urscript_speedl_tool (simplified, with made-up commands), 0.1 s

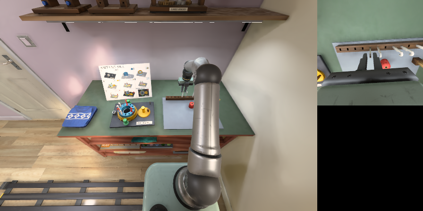R 212 608 676, 0 100 -1, 100 0 4, 17. Base. Head 0 50. Camera 724, 0 77 64, 100 0 0

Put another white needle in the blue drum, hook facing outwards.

speedl(in_tool([-0.003, -0.002, 0.051, 0.00, 0.00, 0.00]), a=5)
rq_move(216)
set_base([0.000, 0.000, 0.00])
set_head([0.00, 0.00])
